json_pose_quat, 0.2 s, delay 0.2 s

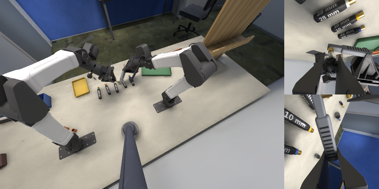R 369 -117 104, 64 56 -52, 20 53 82, 21. L 316 -22 119, -27 -62 -73, 75 -62 25, 27. Camera -102 -28 626, 42 -20 -88, -43 -90 0
{"right": {"position": [0.369, -0.117, 0.104], "rotation": [0.262, 0.251, 0.835, 0.414], "gripper": 0.021}, "left": {"position": [0.316, -0.022, 0.119], "rotation": [0.253, 0.860, 0.356, -0.264], "gripper": 0.027}}

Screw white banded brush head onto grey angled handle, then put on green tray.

{"right": {"position": [0.367, -0.116, 0.103], "rotation": [0.258, 0.251, 0.836, 0.415], "gripper": 0.016}, "left": {"position": [0.316, -0.024, 0.120], "rotation": [0.270, 0.914, 0.194, -0.232], "gripper": 0.025}}
